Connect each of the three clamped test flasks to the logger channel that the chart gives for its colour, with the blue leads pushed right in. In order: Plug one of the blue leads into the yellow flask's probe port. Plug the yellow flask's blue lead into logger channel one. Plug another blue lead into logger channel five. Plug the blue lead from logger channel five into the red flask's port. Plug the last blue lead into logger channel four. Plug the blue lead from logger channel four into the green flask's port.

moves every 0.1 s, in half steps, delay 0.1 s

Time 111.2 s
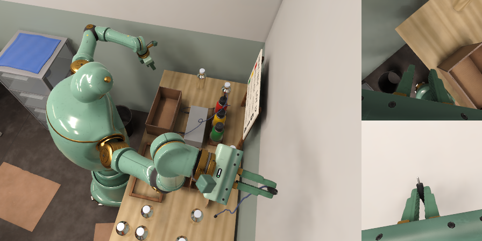C559 R551623285595510470469544416011e492689310 L464785516531594514544499410028e380739533

hold
hold
hold
hold
hold
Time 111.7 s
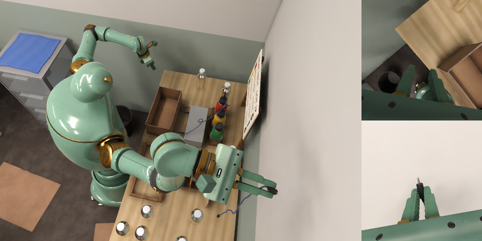C559 R551623285595510470469544416011e492689310 L464785516531594514544499410028e380739533

hold
hold
hold
hold
hold
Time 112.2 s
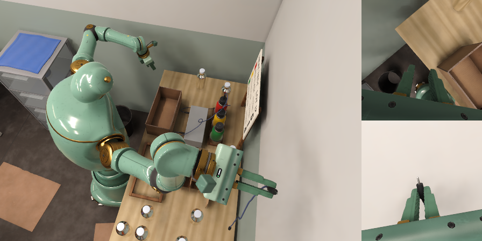C559 R551623285595510470469544416011e492689310 L464785516531594514544499410028e380739533

hold
hold
hold
hold
hold
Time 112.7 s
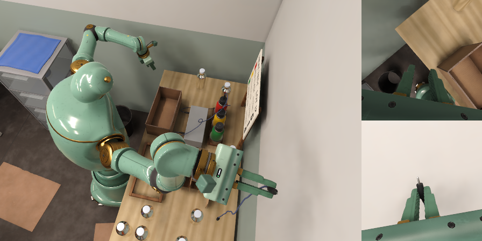C559 R551623285595510470469544416011e492689310 L464785516531594514544499410028e380739533

hold
hold
hold
hold
hold
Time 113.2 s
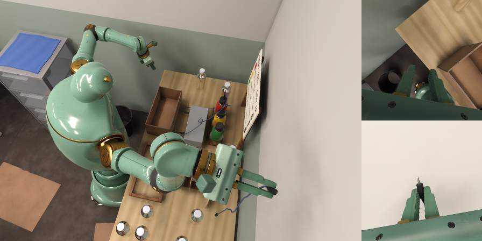C559 R551623285595510470469544416011e492689310 L464785516531594514544499410028e380739533

hold
hold
hold
hold
hold
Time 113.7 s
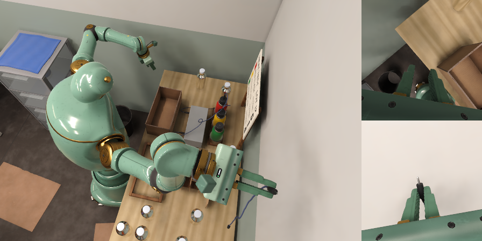C559 R551623285595510470469544416011e492689310 L464785516531594514544499410028e380739533

hold
hold
hold
hold
hold
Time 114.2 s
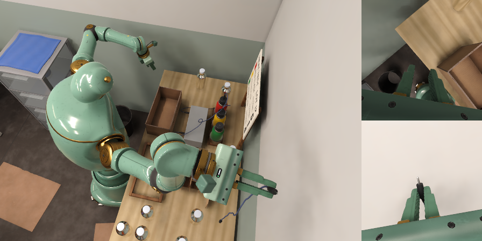C559 R551623285595510470469544416011e492689310 L464785516531594514544499410028e380739533

hold
hold
hold
hold
hold
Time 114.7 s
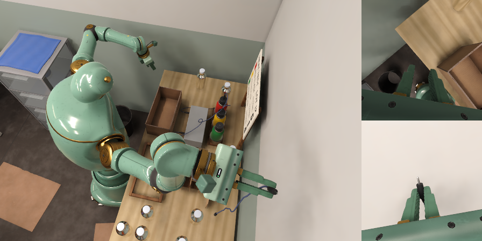C559 R551623285595510470469544416011e492689310 L464785516531594514544499410028e380739533

hold
hold
hold
hold
R500502515491486505500
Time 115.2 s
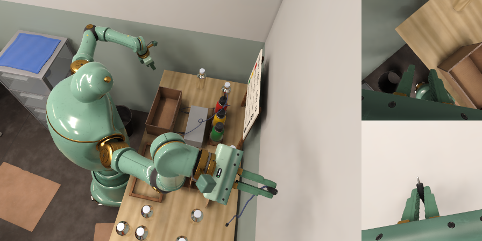C559 R551623285595510470469544416011e492689310 L464785516531594514544499410028e380739533

R501502529484474509500
R496500539482468508500
R490496547483466505500
R484496549485464500500e494496495
R479496546489462497500
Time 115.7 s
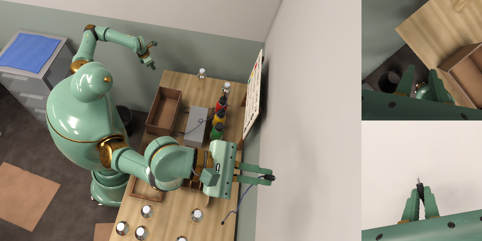C559 R551623293599513490486531406011e491687311 L464785516531594514544499410028e380739533

R471498543496462493500
R464498545502462493500
R461500548505462494500
R455500552507462496500
R448502554511462496500
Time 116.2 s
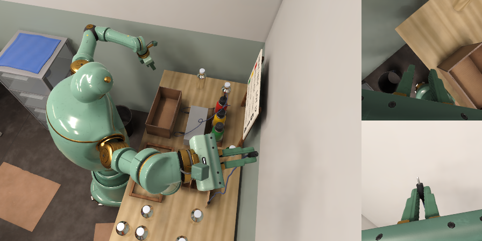C559 R543623305597508523520528406011e492689309 L464785516531594514544499410028e380739533

R444504555513462500500
R443504558513462502500
R441502560514462504500
R438504562513462508500
R433506561512462511500
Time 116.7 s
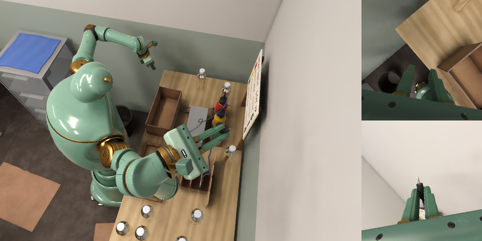C559 R528624321584502555550537422011e492692306 L464785516531594514544499410028e380739533

R425504561511464513500
R419504563511464515500
R413508563509466514500
R410512562504468513500
R411520557500474513500
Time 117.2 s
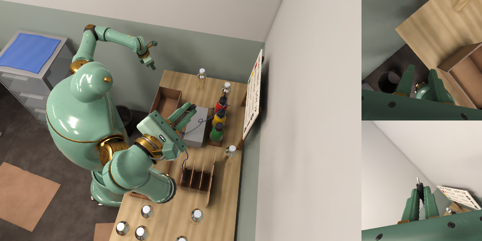C559 R508626338562504579566551445011e490693303 L464785516531594514544499410028e380739533

R416528552497480509500
R420538546496486508500e497506490
R429546539495492506500e499512490
R434554536494498502500
R439558532494500500500
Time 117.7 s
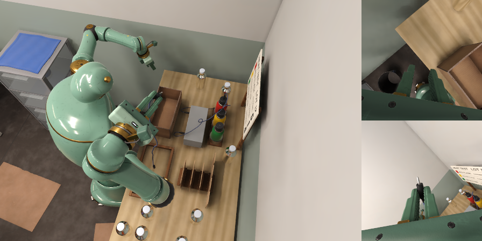C559 R487634351548510587570555455011e489695300 L464785516531594514544499410028e380739533

R442560529496502499500
R446566528495504497500
R457574528493506498500
R467582529491506499500
R482588531488508502500
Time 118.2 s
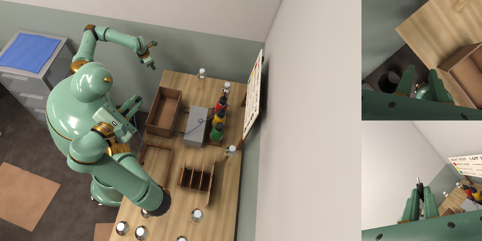C559 R472651359552513585570551449011e486700294 L464785516531594514544499410028e380739533

R500592534485510507500
R516596537481508512500e504520492
R524600536478506517500e510522497
R530600535478504524500
R532592534480500529500
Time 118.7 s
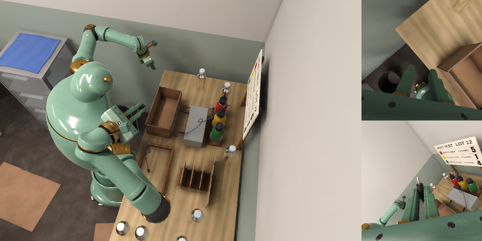C559 R473677368556529578562547437011e486706290 L464785516531594514544499410028e380739533

R534584533483498533500
R536580533482498535500
R539574532482500535500
R542572533481500533500
R544572534481500533500
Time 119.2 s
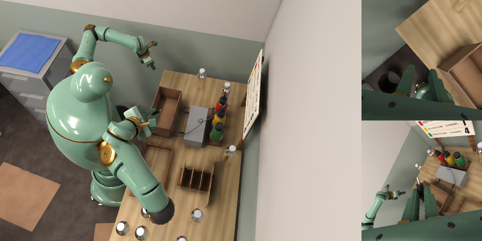C559 R483700377543557570547552429011e490713291 L464785516531594514544499410028e380739533

R549574535481500533500
R553576536481500531500
R556578533480502529500
R563582526479504526500
R568582516479508519500
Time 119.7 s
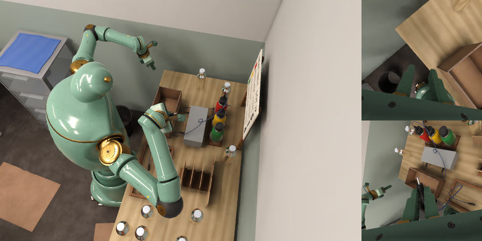C559 R496720386522579558532550419011e497718297 L464785516531594514544499410028e380739533

R575580504481512514500
R578578494482516510500
R580578487482518508500
R581578485483520505500
R581578485482520504500
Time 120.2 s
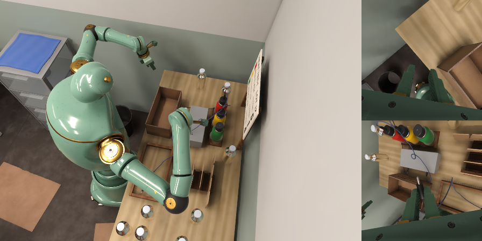C559 R515742387515590540516538409011e502725301 L464785516531594514544499410028e380739533

R575578485482520504500
R562582489482518503500
R544586494482516503500
R513590507482512508500
R481592521483506514500
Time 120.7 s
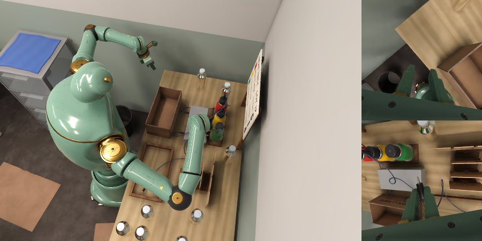C559 R532765384515596522498523403011e505732305 L464785516531594514544499410028e380739533

R459588530486502515500
R446586534488500516500
R442578541488500516500
R443572552490502514500e522538562
R448562569493502511500
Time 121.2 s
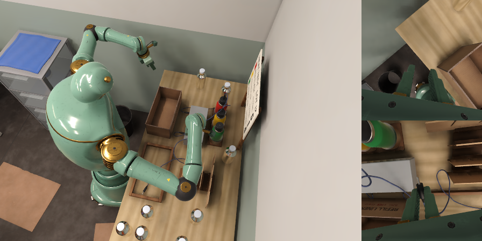C559 R522789392501600509494509401011e511740316 L464785516531594514544499410028e380739533

R454554581496502508500
R463548589497504505500
R472544591498506501500
R487538592499510496500
R500530586500512494500
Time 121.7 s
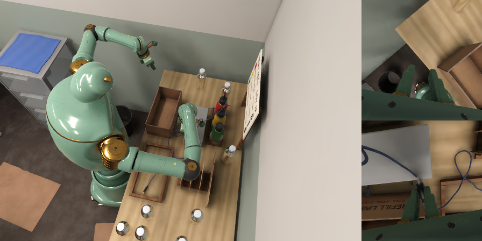C559 R511804414495600503490502401011e516748340 L464785516530594514544499410028e380739533

R506526573498512492500
R509520556498512492500
R508510531498508494500
hold
hold
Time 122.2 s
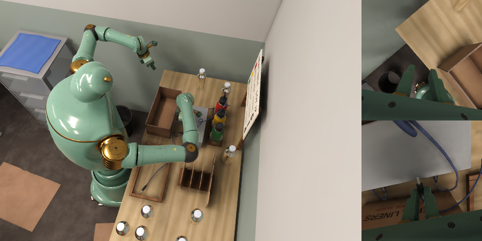C559 R512811431500600500480500402011e514751358 L464786516531594514544499410028e380739533

hold
hold
hold
R491506497500486500500
R481514493501470502500e494522495
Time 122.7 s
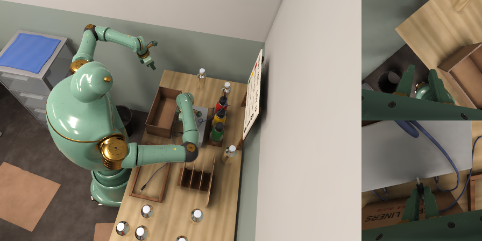C559 R512811431500600500480500402011e514751358 L464786516531594514544499410028e380739533

R477514493501464502500
R479512492500462500500
R487520492497464499500
R496532493498470501500
R499540498500494500500
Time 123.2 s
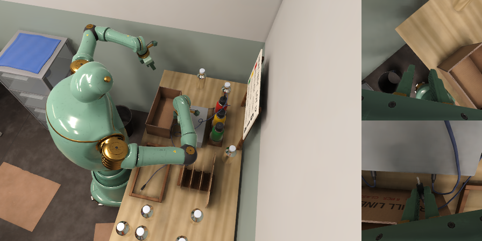C559 R507815429500600500511500401011e513756357 L464785516531594514544499410028e380739533

R501542504502518499500
R499540509500530500500
R499536509500536500500
R499530509502536499500
R500524508502534499500
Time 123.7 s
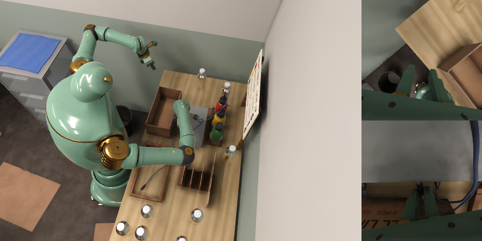C559 R507826430499600499498499400011e511762359 L464785516531594514544499410028e380739533

R500516506500522500500
R499508504500512500500
hold
hold
hold
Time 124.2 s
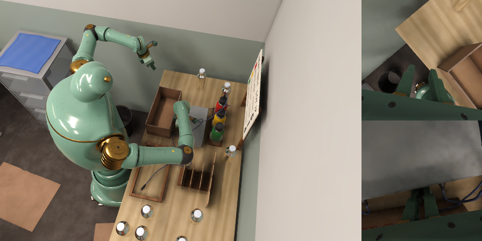C559 R507830432499600500480500402011e510764360 L464785516531594514544499410028e380739533

R503498497
R505496496
R509496495
R511498496
R513500496
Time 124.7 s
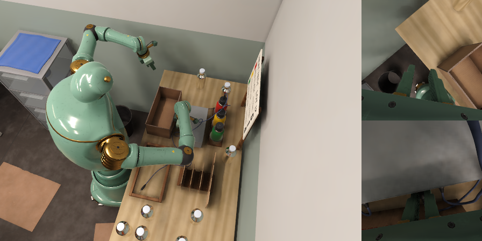C559 R509830431499600500480500402011e510763359 L464785516531594514544499410028e380739533

R519498494
R521498493
R523498493
hold
R515498495
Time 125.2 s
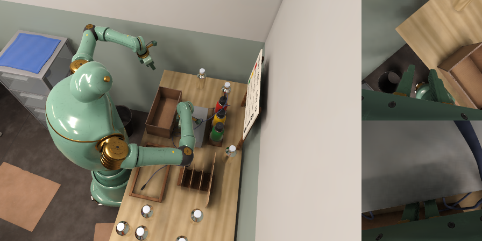C559 R512830430498600500480500402011e510763359 L464785516531594514544499410028e380739533

hold
hold
R505498496
R499498498
R497498499
hold
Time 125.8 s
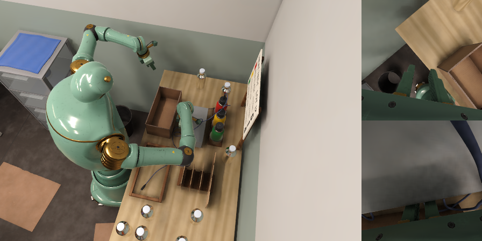C559 R512830430499600500480500402011e510763359 L465786516531594514544499410028e380739533

hold
R499498498500500500500
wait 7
R500498500500500500514
R500498500500500500512
hold
hold
hold
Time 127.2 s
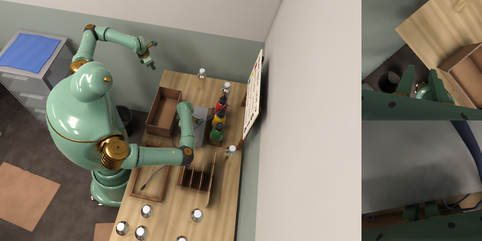C559 R512830430499600500480500402011e510763359 L464785516531594514544499410028e380739533

hold
R497500499
R497490499
R496472499499500498500
R494448500
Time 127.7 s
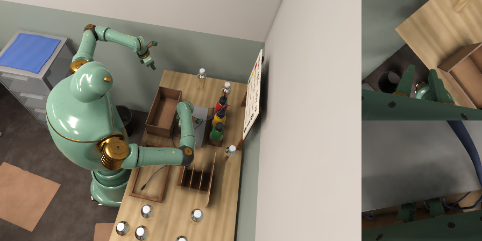C559 R512828430499600500480500402023e510763359 L464786516531594514544499410028e380739533

R491428499500500500506
R486418481499494504500
R476420457500486508500
R467442435500478515500
R462472418500472519500
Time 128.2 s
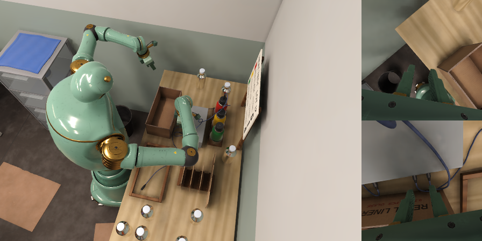C559 R507810425496600501487500401029e515752354 L464786516531594514544499410028e380739533

R460492408500468519500
R459502404498468520500
R457506404496468520500
R455510405496468520500e480512424
R454514408496468520500
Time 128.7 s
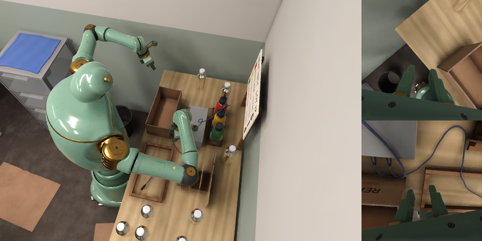C559 R497808401480598497515500401029e514751332 L464785516531594514544499410028e380739533

R454516408494468521500
R454520408491468519500
R452524408491468519500
R450526409490468520500
R447528412489468518500
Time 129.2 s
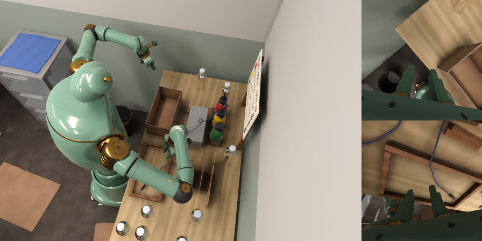C559 R485813377466593484542500409029e507753315 L464786516531594514544499410028e380739533

R444528415488468516500
R441528418488468516500
R437528421486468517500
R437528426486468515500
R437524434487470512500e482526489
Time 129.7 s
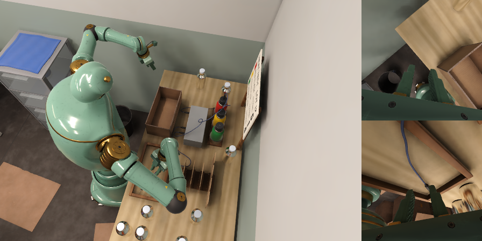C559 R470821355460584464567500426029e501755306 L464785516531594514544499410028e380739533

R442522441487474511500
R452518454490480509500
R467512468494486506500
R482506483495492504500
R492502494
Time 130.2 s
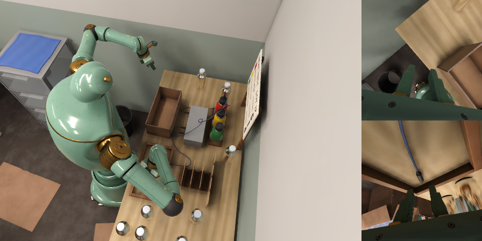C559 R457825342462577449580500440029e498761304 L464785516531594514544499410028e380739533

hold
hold
R499500498
R496508495500498500500
R493518492500496500500
R493528490500496500500
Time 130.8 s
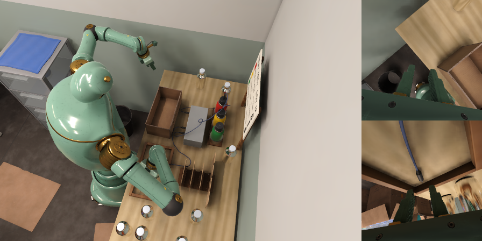C559 R457826342462577448581500441029e498762304 L464785516531594514544499410028e380739533

R492534488500496500500
R495530491
R499522496
R500514500
R500508500
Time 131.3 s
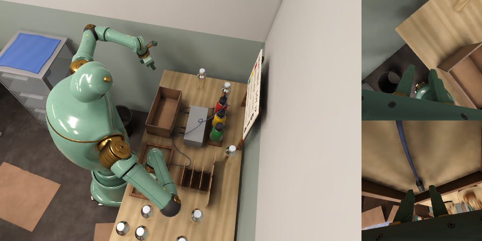C559 R455834340463576447582500443029e495766304 L464785516531594514544499410028e380739533

R500506500
R500506500
R500504500
R500504500
hold
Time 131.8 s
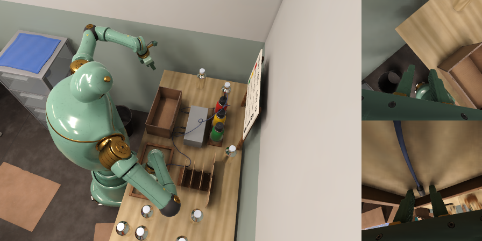C559 R455836340463577447582500443029e495767304 L464785516531594514544499410028e380739533

hold
R497498499
R497496499
hold
R500496500
R500498500500500500471
